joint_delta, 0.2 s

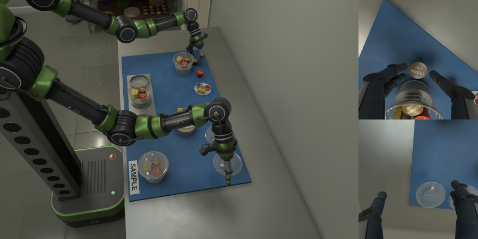R joints 13 38 80 -36 -97 -126, 665 -420 149, 0 0 -100, -20 98 0, 126, tips 0 -75 146, 12 74 147, -12 74 147. L joints 14 45 50 39 -84 106, 738 314 55, 0 0 -100, 50 -87 0, 45, tips 0 31 145, 12 -30 146, -12 -31 147. Torso joints 629. Base. Camera 425 -849 985, 12 61 -78, 99 -17 2

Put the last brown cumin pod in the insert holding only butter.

Rt500500500i500500500m500500500 L500502476501517487501i500500500m500500499 B500500500
